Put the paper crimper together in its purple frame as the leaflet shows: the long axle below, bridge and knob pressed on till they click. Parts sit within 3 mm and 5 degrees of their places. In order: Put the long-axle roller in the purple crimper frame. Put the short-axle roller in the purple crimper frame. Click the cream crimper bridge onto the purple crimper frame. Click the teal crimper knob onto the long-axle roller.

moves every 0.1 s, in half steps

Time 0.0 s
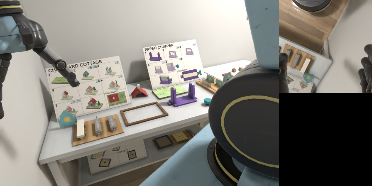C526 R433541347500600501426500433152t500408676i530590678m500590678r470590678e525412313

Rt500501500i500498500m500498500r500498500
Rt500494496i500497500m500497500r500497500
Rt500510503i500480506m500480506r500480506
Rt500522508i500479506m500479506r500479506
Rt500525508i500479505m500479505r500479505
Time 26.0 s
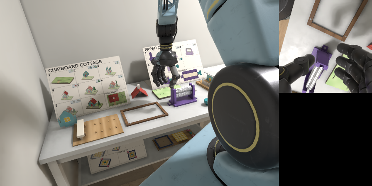C526 R524591460499600501433498574044t500465675i530532678m500533678r470533678e531440380

R386500451499466502500
R383500452499466502500
R386500451499466502500
R385498453501464503500
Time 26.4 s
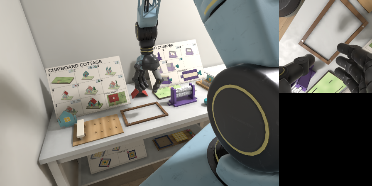C526 R501592450498600501417498556044t500465675i530532678m500533678r470533678e523437375

R386500451501466503500
R384500450499466502500
R383500452499466502500
R385500453499464502500
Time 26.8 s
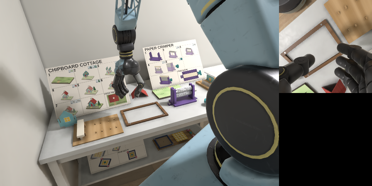C526 R479592441497600501407497536044t500465675i530532678m500533678r470533678e515436371

R386500451499464502500
R386500451501466503500
R384500450501466503500
R386500451499466502500
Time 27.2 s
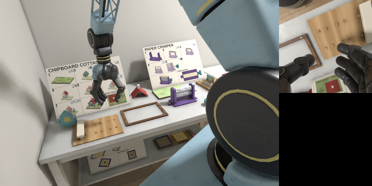C526 R453592429496600500400496508044t500465675i530532678m500533678r470533678e506438369

R385500453499466502500
R385502453501466503500
R390506453501466503500
R403522458499468502500
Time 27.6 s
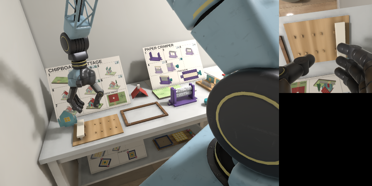C526 R429592419496600499401496484044t500465675i530532678m500533678r470533678e496441368

R422544468499474502500
R444560477499480502500
R467562486501486503500
R483552493501490503500
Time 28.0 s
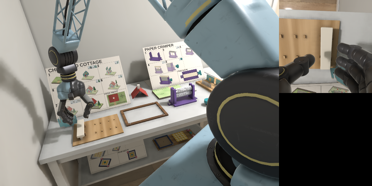C526 R419604415495600498405495470044t500465675i530532678m500533678r470533678e487450372

R493536497
R496518498
hold
hold
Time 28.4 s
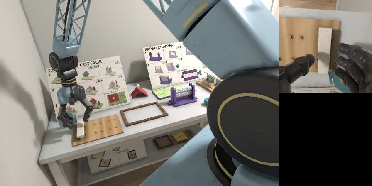C526 R418608415495600498405495469044t500465675i530532678m500533678r470533678e485453374

R502502501
R502512501
R501524503
R501538503
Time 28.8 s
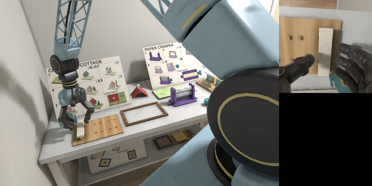C526 R418611415495600498405495469044t500465675i530532678m500533678r470533678e484454375

R501542503
R500536500e482520506
R501522498
R499508497
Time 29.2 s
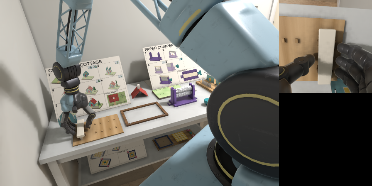C526 R418618415495600498405495469044t500465675i530532678m500533678r470533678e481458376

R500502500
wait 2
Rt500501501i500498500m500498500r500498500
Rt500504501i500495500m500495500r500495500
Rt500508500i500492500m500492500r500491500
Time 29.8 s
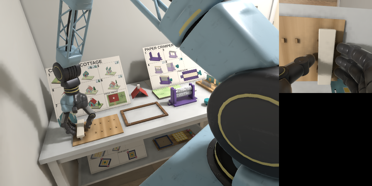C526 R418618415495600498405495469042t500466676i530531678m500531678r470531678e481458376

Rt500510500i500489500m500490500r500489500
Rt500505500i500495500m500495500r500495500
Rt500505500i500501500m500495500r500501500
Rt500507498i500497499m500497499r500496499
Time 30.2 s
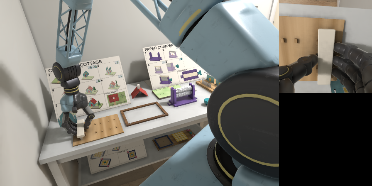C526 R418618415495600498405494469029t500473676i530526678m500525679r470526679e481458376

Rt500519493i500489497m500490497r500489497
Rt500529486i500482494m500484494r500481494
Rt500531485i500481493m500482493r500481493
R502498501i500481493m500481493r500481493
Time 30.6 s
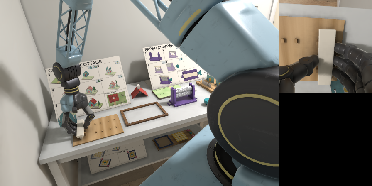C526 R418618415495600498405494469025t500475675i530524678m500524678r470524678e481458376

R502484501r500480493
R504464502t500530486i500481493
R513432505500506500500t500531486
R524408510500512500500
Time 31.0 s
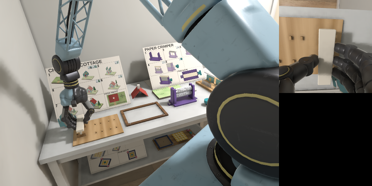C526 R420608416495600499404495472025t500475675i530524678m500524678r470524678e484454374

R543396517500520500500
R561402525498526499500
R583424536498532499500
R599450543498536499500
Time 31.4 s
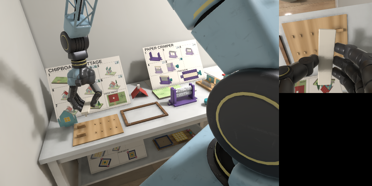C526 R431591421494600500401494488025t500475675i530524678m500524678r470524678e497441367

R611476546499536497500
R615490547499536497500
R614498549500536500500
R617500548500536500500
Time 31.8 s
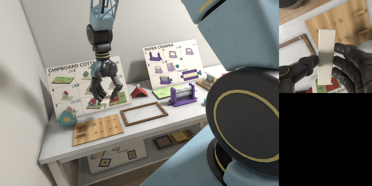C526 R457588432494600501402494517025t500475675i530524678m500524678r470524678e507436367

R617500548501534498500
R615500547501534498500
R614500549501534498500
R615500547501536498500
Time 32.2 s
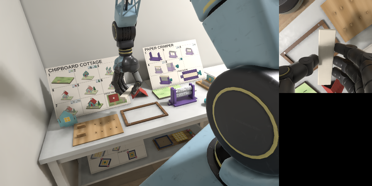C526 R481588442495600503409495541025t500475675i530524678m500524678r470524678e516434369

R615500547501536498500
R615500547500536500500
R617500548500534500500
R615500547500534500500
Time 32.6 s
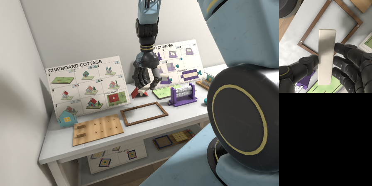C526 R505588452496600504422494563025t500475675i530524678m500524678r470524678e525434372

R613500546501534498500
R615500547501536498500
R615500547501536498500
R615498547500536500500
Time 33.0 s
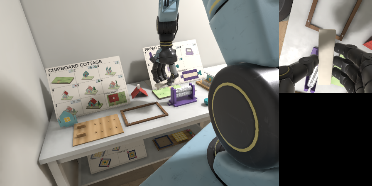C526 R526588460497600505438495579025t500475675i530524678m500524678r470524678e532437377

R607500544500534500500
R602504542501532498500e524520527
R580514533501530498500e515522528
R559522524501528498500e508522527
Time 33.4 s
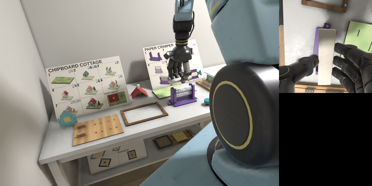C526 R547589469498600505459495591025t500475675i530524678m500524678r470524678e538441383

R533524516503520499500e502518520
R513522505503512499500e497512514
Re495506507
R499504497500502500500
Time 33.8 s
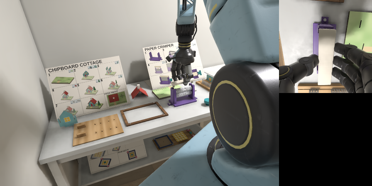C526 R551593471499600506468494595025t500475675i530524678m500524678r470524678e538444386

hold
hold
hold
R500502500
R499504502
